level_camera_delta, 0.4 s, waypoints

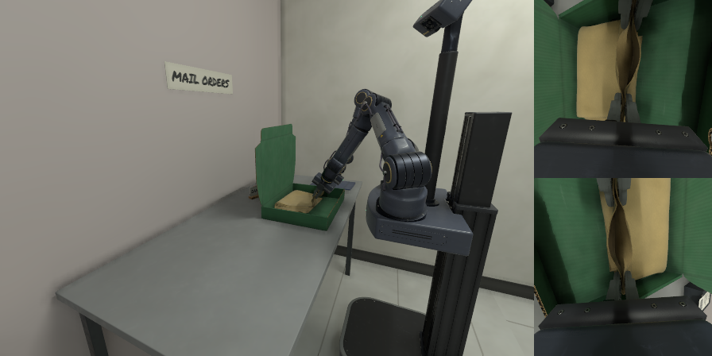R 318 447 1364, -53 84 13, -74 -53 42, 7. L 254 448 1255, -32 84 44, 75 51 -42, 7. Base. Camera 520, -1 27 96, 100 2 0

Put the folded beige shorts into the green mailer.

R523526488500500500498 L523526488501500501497 B500500500
